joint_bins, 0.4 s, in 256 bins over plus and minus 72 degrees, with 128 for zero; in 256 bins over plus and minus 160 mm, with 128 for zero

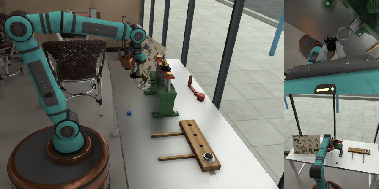R joints -7 -19 120 0 79 137, 455 46 195, 0 0 -100, 76 -64 0, 28. Base. Camera 255 -1240 810, 16 85 -50, 99 -16 5

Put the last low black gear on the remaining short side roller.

128 138 107 128 139 120 36 128 128 128
